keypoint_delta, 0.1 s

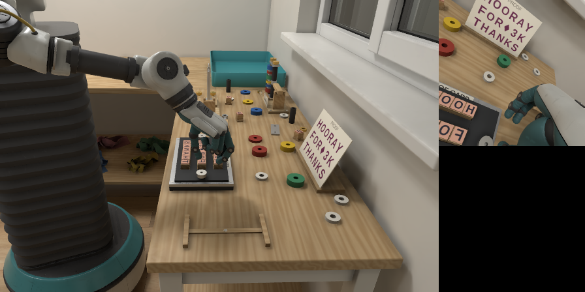R -15 380 676, -4 100 2, 99 5 -14, 33, tips 15 23 124, 24 71 125, 6 71 125, -10 41 65, -21 39 59. Base. Camera 473, 1 46 89, 100 -2 0

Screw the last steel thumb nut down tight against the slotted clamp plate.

R525476486487495493479501516t500499500i501500500m500500500r500499501l501500500 B500500500
